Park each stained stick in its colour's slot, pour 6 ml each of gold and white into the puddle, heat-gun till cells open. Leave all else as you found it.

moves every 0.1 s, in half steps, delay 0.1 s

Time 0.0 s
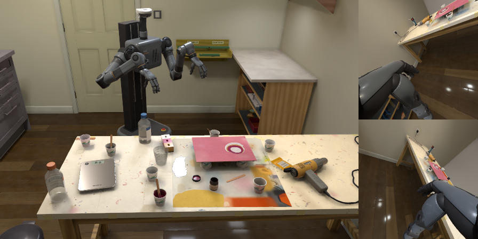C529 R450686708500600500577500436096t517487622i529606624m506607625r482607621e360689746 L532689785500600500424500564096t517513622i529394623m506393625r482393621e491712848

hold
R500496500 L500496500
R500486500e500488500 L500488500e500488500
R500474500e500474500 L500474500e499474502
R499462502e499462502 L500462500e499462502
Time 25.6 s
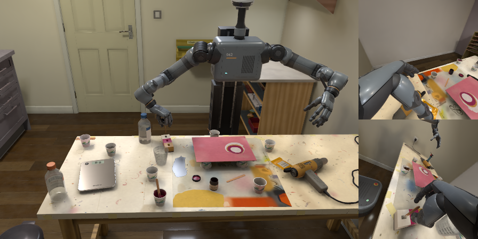C529 R477700605512599499591489461014t516525623i525567625m506543574r487541566e478661694 L653656556439579507511500599096t517513622i529394623m506393625r482393621e707639662

R500472500
R498454492499504497500
R497442476500510496500
R496450452500518491500e484494471
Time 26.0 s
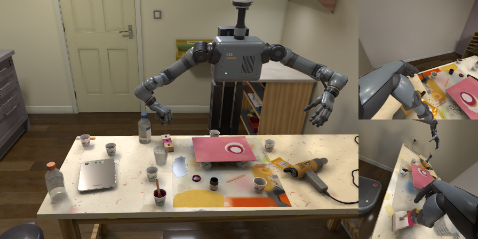C529 R477693604513599499590488459014t516525623i525567625m506544574r487541567e476660692 L653656556439579507511500599096t517513622i529394623m506393625r482393621e707639662

R493478433498528487500
R491498420499534486500
R492506418499534486500
R492506418497534485500
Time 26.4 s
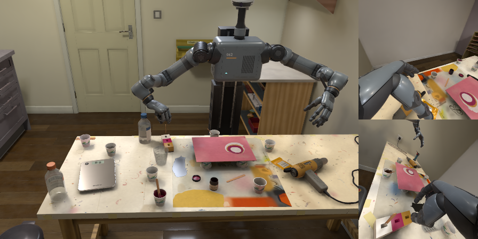C529 R476688589521598495579480442014t516525623i525567625m506544574r487541567e475662683 L653656556439579506511500599096t517513622i529394623m506393625r482393621e707639662

R493506421497534485500
R494504419499536486500
R494504419498536487500
R494504419496534486500
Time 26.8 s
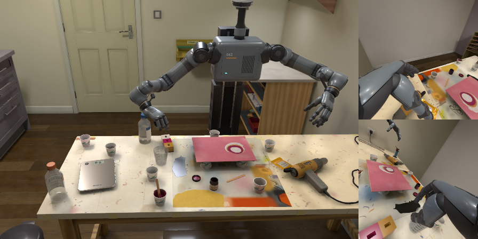C529 R475689572530595487559471424014t516525623i525567625m506544574r487541567e477665674 L653656556439579506511500599096t517513622i529394623m506393625r482393621e707639662

R494504419496534486500
R494504419499536486500
R494504419499536486500
R496504420496536486500
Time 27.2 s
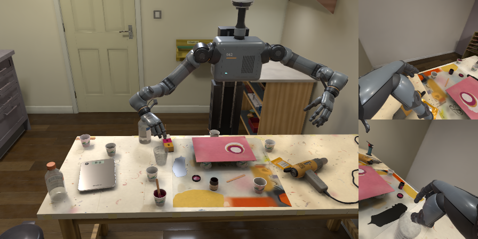C529 R473689554536591478534465413014t516525623i525567625m506544574r487541567e480667664 L653656556439579506511500599096t517513622i529394623m506393625r482393621e707639662

R496504420496536486500
R496506420498534487500
R494506419498534487500
R494508419498536487500
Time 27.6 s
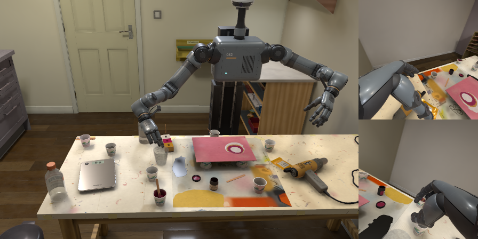C529 R472690536539586467508461408014t516525623i525567625m506544574r487541567e484669654 L653656556439579506511500599096t517513622i529394623m506393625r482393621e707639662

R496510420499536486500
R496510420499536486500
R496512420498536487500
R498518419498534487500
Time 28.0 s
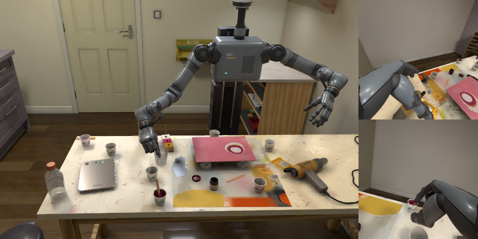C529 R470691519538581456479461410014t516525623i525567625m506544574r487541567e491669642 L653656556439579506511500599096t517513622i529394623m506393625r482393621e707639662

R499524422497532489500
R502532437498524492500
R506536460
R503530481
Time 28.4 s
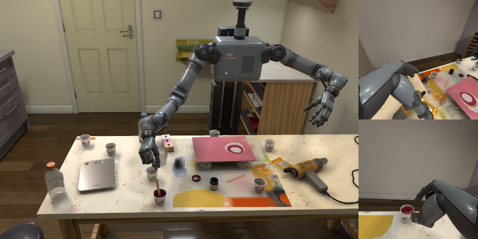C529 R470697504536578448460463417014t516525623i525567625m506544574r487541567e498667630 L653656555439579507511500599096t517513622i529394623m506393625r482393621e707639662

R501514494
hold
R502500501
hold
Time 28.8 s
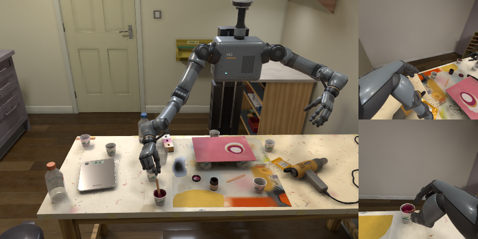C529 R470700502535578448459462417014t516525623i525567625m506544574r487541567e498667629 L653656556439579507511500599096t517513622i529394623m506393625r482393621e707639662

hold
R495506488500494500500
R491514479499490502500
R491518475499490502500
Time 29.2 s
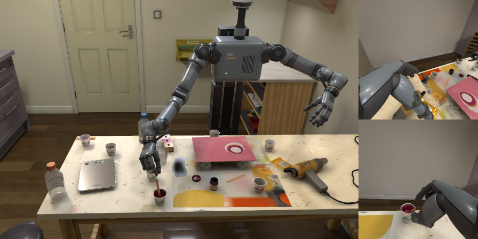C529 R470700501536578448462462416014t516525623i525567625m506544574r487541567e497663626 L653656556439579506511500599096t517513622i529394623m506393625r482393621e707639662

R496524477500494500500
R502522480
R506520485
R503512490
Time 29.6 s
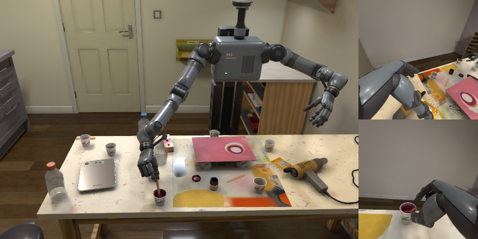C529 R470706496538578450465462415014t516525623i525567625m506544574r487541567e498655617 L653656555439579507511500599096t517513622i529394623m506393625r482393621e707639662

hold
hold
hold
hold
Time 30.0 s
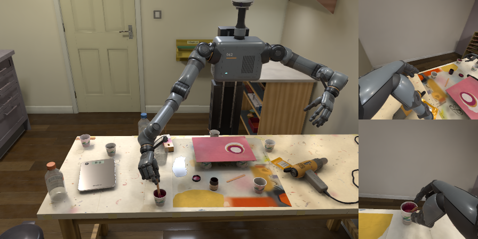C529 R470707495538578450465462415014t516525623i525567625m506544574r487541567e498653615 L653656556439579507511500599096t517513622i529394623m506393625r482393621e707639662

hold
Rt500505500i499494500
hold
Ri499494499
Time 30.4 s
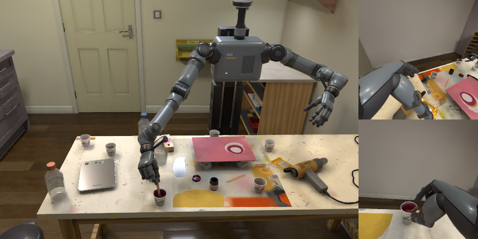C529 R470707495538578450465462415010t516528623i525564625m506544574r487541567e498653616 L653656556439579507511500599096t517513622i529394623m506393625r482393621e707639662

Rt500504500i499494499
Ri499495500
Rt501504500
Rt500504500i499496500
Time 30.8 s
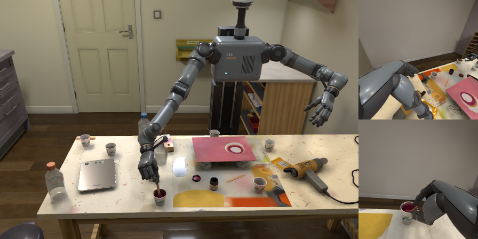C529 R470707495538578450465462415002t516532623i524557625m506544574r487541567e498653616 L653656556439579507511500599096t517513622i529394623m506393625r482393621e707639662

Rt500504500i499495500
Rt500504500i500495500
Rt500504500i500496500
R499492502t500504500
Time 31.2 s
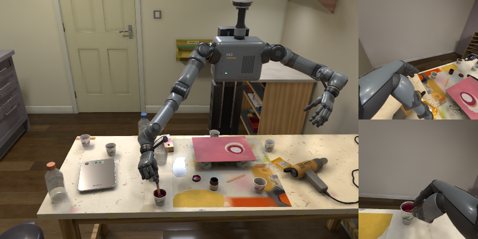C529 R470707495538578450465462415000t517537623i524553625m506544574r487541567e498653616 L653656556439579507511500599096t517513622i529394623m506393625r482393621e707639662

R500478504t501502500i500496499
R498462508t501506498i499491497m500500499r500500499
R498446512t502511496i499487495m500500497r500500497
R497436514t502513495i499487494
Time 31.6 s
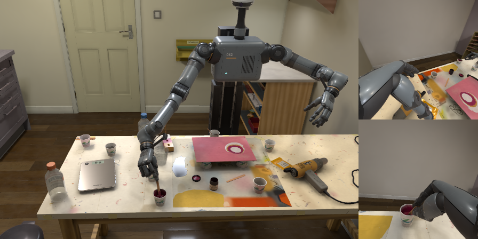C529 R470701496538578450465462415000t516538624i524550625m506544574r487541566e496658621 L653656555439579507511500599096t517513622i529394623m506393625r482393621e707639662

R497434514t502515495i499487494m500500497r500500497
R496440511i499487494m500500497r500500497
R497456510t504513496m500500497r500500497
R499472506m500500497r500500497
